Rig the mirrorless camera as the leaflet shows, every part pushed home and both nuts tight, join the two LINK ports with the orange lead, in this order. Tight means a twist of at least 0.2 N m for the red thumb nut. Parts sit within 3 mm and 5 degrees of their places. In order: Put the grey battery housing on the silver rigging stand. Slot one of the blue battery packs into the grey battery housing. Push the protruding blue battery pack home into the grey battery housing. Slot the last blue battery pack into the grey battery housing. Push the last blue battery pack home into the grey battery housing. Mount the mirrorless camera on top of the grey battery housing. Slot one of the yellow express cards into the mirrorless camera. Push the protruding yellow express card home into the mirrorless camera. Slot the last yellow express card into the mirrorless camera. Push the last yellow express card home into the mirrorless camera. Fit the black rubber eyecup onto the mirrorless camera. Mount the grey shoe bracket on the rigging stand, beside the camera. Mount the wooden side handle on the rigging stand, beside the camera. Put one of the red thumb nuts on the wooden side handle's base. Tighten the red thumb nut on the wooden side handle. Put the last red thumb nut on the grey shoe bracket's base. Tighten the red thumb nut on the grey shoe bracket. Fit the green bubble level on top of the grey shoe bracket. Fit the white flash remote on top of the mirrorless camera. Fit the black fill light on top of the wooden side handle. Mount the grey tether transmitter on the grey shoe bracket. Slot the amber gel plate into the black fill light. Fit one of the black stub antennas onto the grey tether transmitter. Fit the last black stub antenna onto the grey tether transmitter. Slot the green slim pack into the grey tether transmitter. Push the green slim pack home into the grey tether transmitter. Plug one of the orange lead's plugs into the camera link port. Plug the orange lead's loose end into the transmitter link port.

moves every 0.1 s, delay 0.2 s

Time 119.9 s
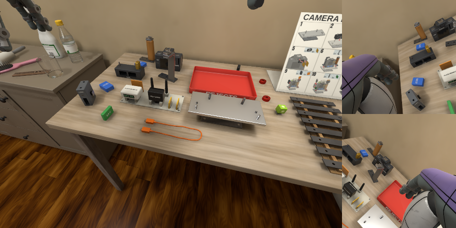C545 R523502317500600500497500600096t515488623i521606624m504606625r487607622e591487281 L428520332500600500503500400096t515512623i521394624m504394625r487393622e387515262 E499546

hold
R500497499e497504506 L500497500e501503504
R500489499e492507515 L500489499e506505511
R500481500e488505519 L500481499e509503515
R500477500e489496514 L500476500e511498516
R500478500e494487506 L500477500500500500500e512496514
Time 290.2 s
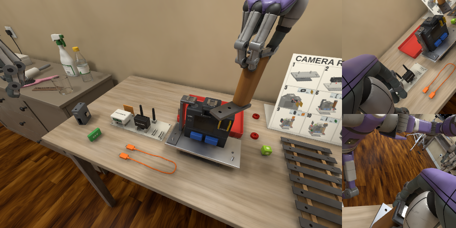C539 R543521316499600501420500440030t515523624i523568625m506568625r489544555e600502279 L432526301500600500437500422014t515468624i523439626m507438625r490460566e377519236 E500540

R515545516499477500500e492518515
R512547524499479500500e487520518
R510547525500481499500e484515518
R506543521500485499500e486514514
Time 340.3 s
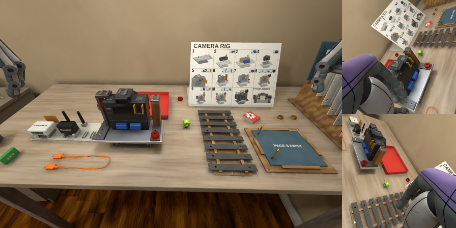C539 R569526303500600500434501576022t515521624i515572625m506543574r490540566e627518240 L432526301500600500437500422014t515468624i523439626m507438625r490460566e377519236 E500540

B513464513
B513462514
B513461514
B514461514
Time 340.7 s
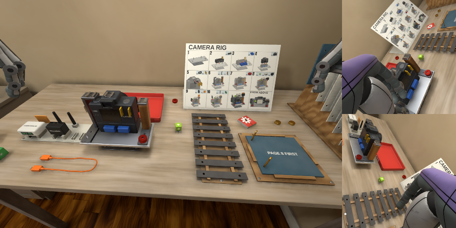C539 R569526303500600500434501576022t515521624i515572625m506543574r490540566e627518239 L432526301500600500437500422014t515468624i523439626m507438625r490460566e377519236 E500540

B514461514
B513461514
B513463513
B513463513
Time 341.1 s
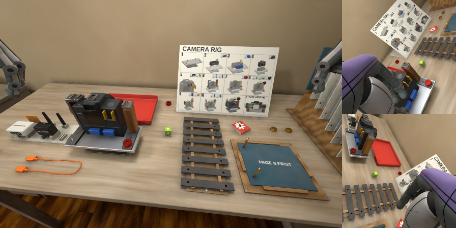C539 R569526303500600500434501576022t515521624i515572625m506543574r490540566e627518239 L432526301500600500437500422014t515468624i523439626m507438625r490460566e377519235 E500540

B512466512
B511468511
B509472510
B508475509
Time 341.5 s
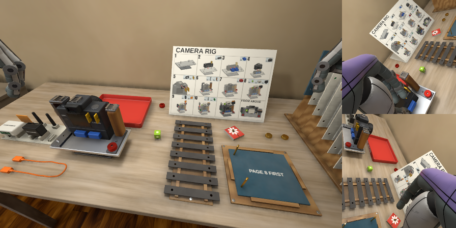C539 R569526303500600500434501576022t515521624i515572625m506543574r490540566e627518239 L432526301500600500437500422014t515468624i523439626m507438625r490460566e377519235 E500540

B507479508
B506483506
B504488504
B503492503
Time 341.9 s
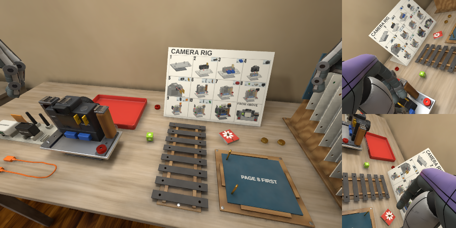C539 R569526303500600500434500576022t515521624i515572625m506543574r490540566e626518239 L432526301500600500437500422014t515468624i523439626m507438625r490460566e377519235 E500540

hold
hold
hold
hold
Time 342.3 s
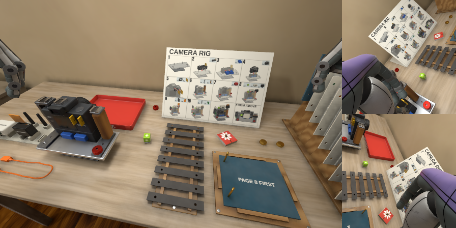C539 R569526303500600500434500576022t515521624i515572625m506543574r490540566e627518239 L432526301500600500437500422014t515468624i523439626m507438625r490460566e377519236 E500540

hold
hold
hold
hold
